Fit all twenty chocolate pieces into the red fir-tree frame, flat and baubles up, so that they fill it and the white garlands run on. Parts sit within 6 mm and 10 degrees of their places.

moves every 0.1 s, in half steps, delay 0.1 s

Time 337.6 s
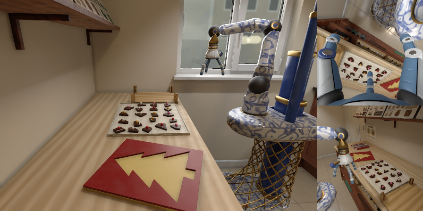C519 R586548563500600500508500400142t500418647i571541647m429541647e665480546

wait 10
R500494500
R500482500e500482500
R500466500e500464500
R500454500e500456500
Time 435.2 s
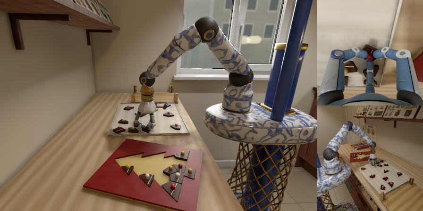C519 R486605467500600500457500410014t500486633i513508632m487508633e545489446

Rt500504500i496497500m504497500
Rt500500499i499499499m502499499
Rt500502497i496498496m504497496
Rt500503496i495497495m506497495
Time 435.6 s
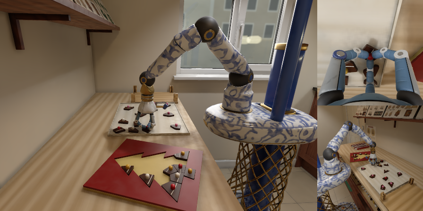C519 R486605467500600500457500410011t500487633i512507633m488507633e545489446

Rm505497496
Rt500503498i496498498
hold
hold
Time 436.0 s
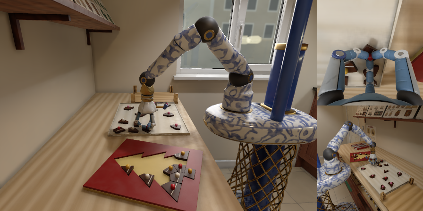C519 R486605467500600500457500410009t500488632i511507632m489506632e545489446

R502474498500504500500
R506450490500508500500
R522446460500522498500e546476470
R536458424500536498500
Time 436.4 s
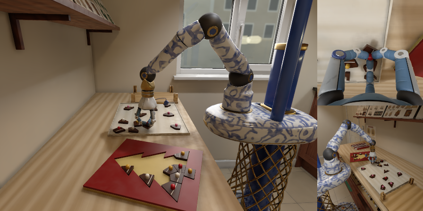C519 R487598465499600500452499412009t500488632i511507632m489506632e548486446

R548476402502548500500
R554490396502556498500
R554498392500560498500e566506438
R554502390500562500500e568514436
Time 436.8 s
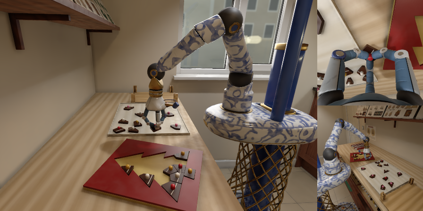C519 R498593443500600500423500436009t500488632i511507632m489506632e562483434

R556502390500564498500e568516442
R554500390500564498500e566520450
R552500394500558500500e564522456
R550502398500552500500e560524460
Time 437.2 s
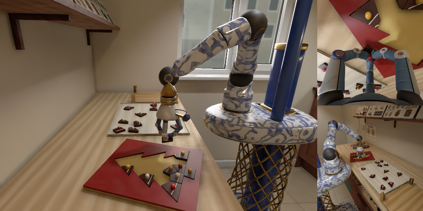C519 R509594418500600501402500479009t500488632i511507632m489506632e577487421

R546504412498542500500e548524468
R536508428498530500500
R522516454500520498500
R510522478500510498500
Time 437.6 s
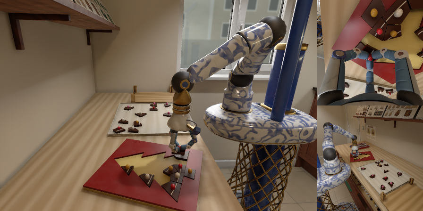C519 R519595400500600501400500507009t500488632i511507632m489506632e589492414

R504516492t500503499i496497497m505498497
hold
hold
hold
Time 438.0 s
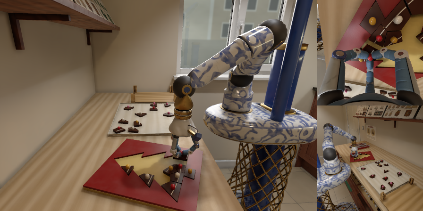C519 R519598398500600501401500510009t500488632i511506632m489506632e589495412

hold
R498508498
R498516496
R498516498500498502500
R500514500
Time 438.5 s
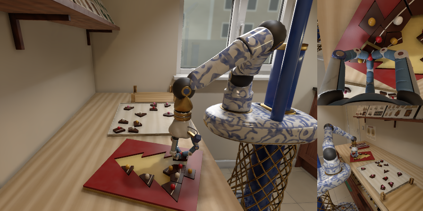C519 R519600397500600500400500510009t500488632i511506632m489506632e588496411

R502514500
R500516500
R500512500
R500506500
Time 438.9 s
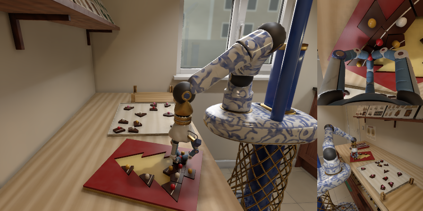C519 R519603397500600501400499509009t500488632i511506632m489506632e587497410

R502504500
Rt500502499i497498498m503498498
Rt500501499i499499499m501499499
Rt500499500i501500500m499500500
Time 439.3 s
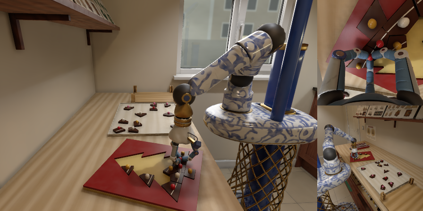C519 R519604397499600500400499509009t500488632i511506632m489506632e587498410

Rt500499500i501501500m499501500
Rt500498500i502501500m499501500
Rt500498500i502501500m498501500
hold
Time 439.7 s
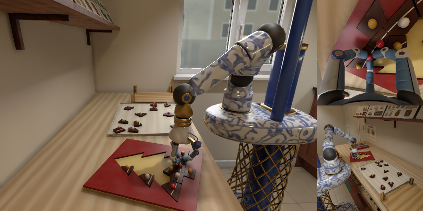C519 R519604397499600500400499509014t500486633i513507632m487507632e587498410

Rt500498500m499501500
Rm499501500
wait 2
R500474504t500499500i501501500m499501500
R500450514500496500500e512472516
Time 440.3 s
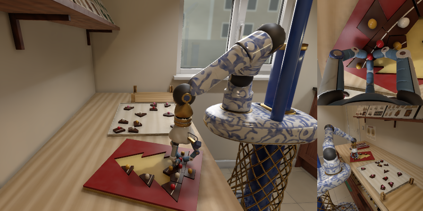C519 R519604397500600501400499509017t500483633i514508632m485508632e587498410

R502450550500488500500t500499500e510458526
R504462588500482498500e500448538
R506478612500476498500e490446544
R506492622500472500500e480450548
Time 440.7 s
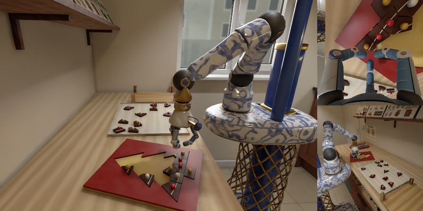C519 R520594411500600500400500499019t500482633i515509632m485509633e589488416

R506498626500470500500e472454550
R506500628502468500500
R504500626502468500500
R504500624502470500500
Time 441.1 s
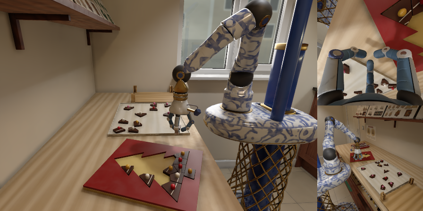C519 R522594439500600499403500475020t500482633i515509632m485509633e583477428

R506500624502472500500e464474558
R506500618502474500500e464480554
R506502604502478500500e464486548
R504506586502484500500e466494538
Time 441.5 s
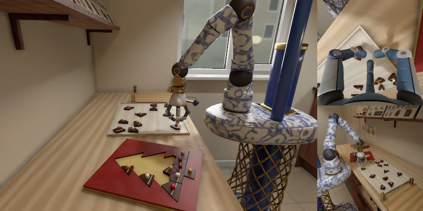C519 R523594465500600499410499456020t500482633i515509632m485509633e574471442

R502516556502490500500
R500524530
R500516512
hold
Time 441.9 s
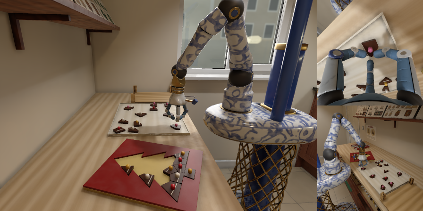C519 R524597476500600500413500451020t500482633i515509632m485509633e567471448

R500500500
hold
hold
hold
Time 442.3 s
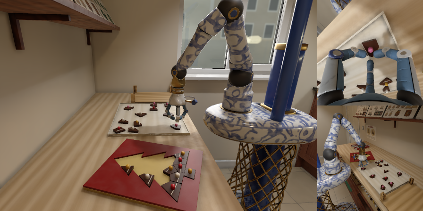C519 R524598476500600500413500451020t500482633i515509632m485509633e566471448

R500514498
R500528496
R500530498
R500526500
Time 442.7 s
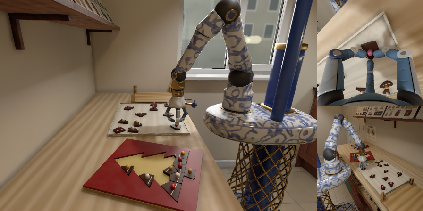C519 R523602475500600500413500451020t500482633i515509632m485509633e564473448

R500516500
R500508500
R500504500
hold
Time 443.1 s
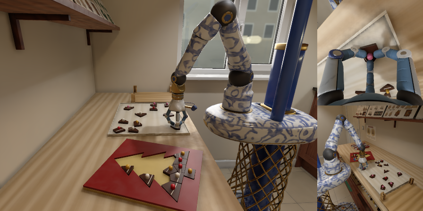C519 R524605475500600500413500451020t500482633i515509632m485509633e560475448

hold
Rt500503500i498499500m502498500
Rt500505500i496498500m504497500
Rt500505500
Rt500504500i496498500m504498500
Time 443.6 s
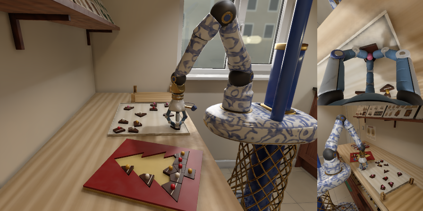C519 R523605475500600500413500451014t500486633i513508632m487507633e560475448

Rt500499500i498499500m501500500
Rt500501499i498499499m503499498
Rt500503497i495497496m505497496
Ri496497497
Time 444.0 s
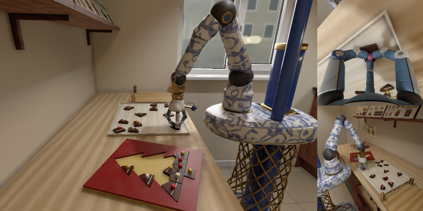C519 R523605475500600500413500451011t500487633i512507633m488507633e560475448

Rm504498497
Rt500502499i497498498
hold
hold
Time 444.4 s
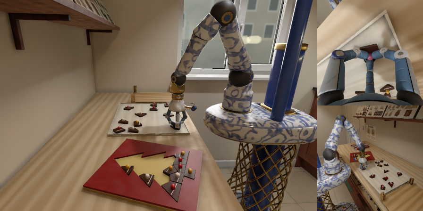C519 R523605475500600500413500451010t500487632i511507632m489506632e560475448

R500474498500504500500
R498450490500512500500i496498497
R494448456500528500500t500503498m504498497e556488466
R486458422500546500500e558506440
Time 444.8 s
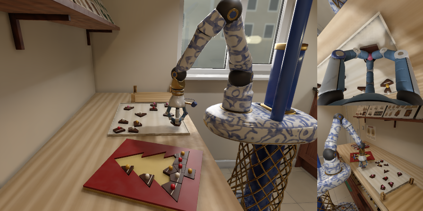C519 R523598473500600500410500457010t500487632i511507632m489506632e565472447

R482476404502560498500
R482492400500566498500
R480498402500568500500
R482500406500568500500
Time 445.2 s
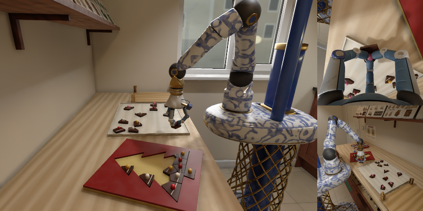C519 R519593452500600500400500501010t500487632i511507632m489506632e576476433

R484502408500568500500e528546440
R484502410498568500500e526548444
R482500410498568500500e524548452
R482500408498568502500e520548458
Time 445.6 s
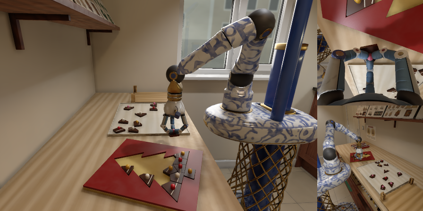C519 R515593432500600501414500551010t500487632i511507632m489506632e582486420

R482502402500566502500e516550460
R482502400500564500500e508550464
R482502410498554500500e502546472
R484506424498540500500e498540480
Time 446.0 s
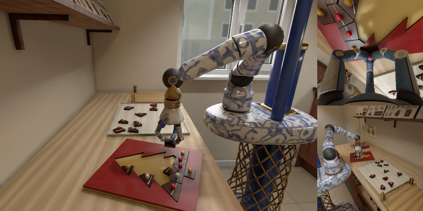C519 R511594410500600501448499585010t500487632i511507632m489506632e586498410

R490514450498524500500
R494522474498512500500
R496514492
R498504500498502502500
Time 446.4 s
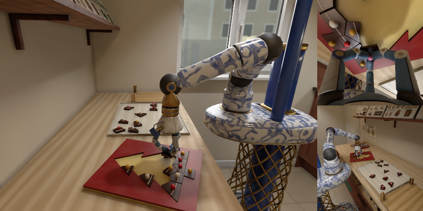C519 R509597400500600501462499593010t500487632i511507632m489506632e585505407

hold
Ri496497497m504498498
R500502500
R502510500500498500500
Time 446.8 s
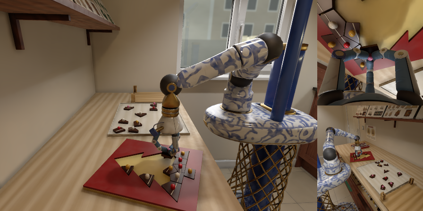C519 R509597401500600500463500593010t500487632i511507631m489506632e585505407

R502516502498496500500
R500516502498496500500
R500516502
R500516500
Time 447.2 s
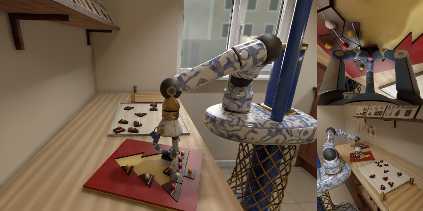C519 R509601401500600499461501592010t500487632i511506631m489506632e584506407

R500514500
R502512502
R504508504
R504504504
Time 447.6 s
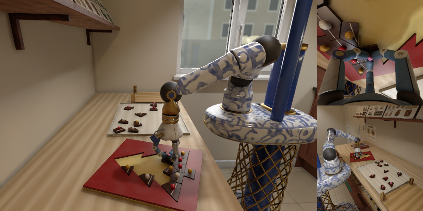C519 R509604401500600499461501592010t500487632i511506631m489506632e584507406

R504502502t500502499i497497498m503498498
Rt500501500i499499500m501499500
Rt500499500i501500500m499500500
Rt500499500i501501500m499501500
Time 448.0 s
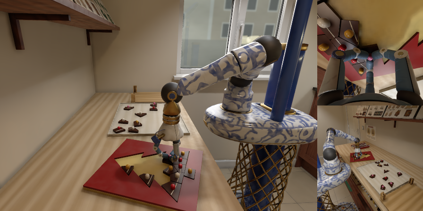C519 R510604401500600499461501592010t500487632i512507632m488506632e584507406

Rt500498499i502501499m498501499
hold
Rm499501500
Rt500499501i501501501
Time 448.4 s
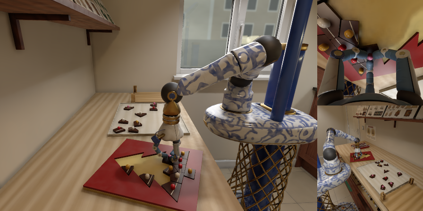C519 R510604401500600499461501592015t500485632i514508631m486507632e584507406

Rt500499501m499501501
Rt500499501
hold
Rt500499500
hold
R500494502t500498500i502501500m499501500
R500474504500496500500t500499500e508490502
R498454512500492500500
R494452548500480500500
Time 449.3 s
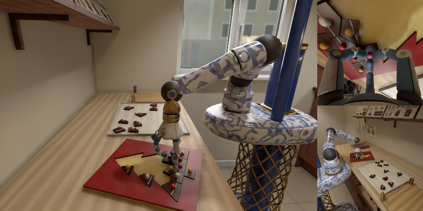C519 R510602402500600499460501592019t500482633i515509632m485509633e585506406

R488462586500466500500
R484478608500454500500e472456532
R484492616500448500500e464464534
R484498620502442502500e454464542
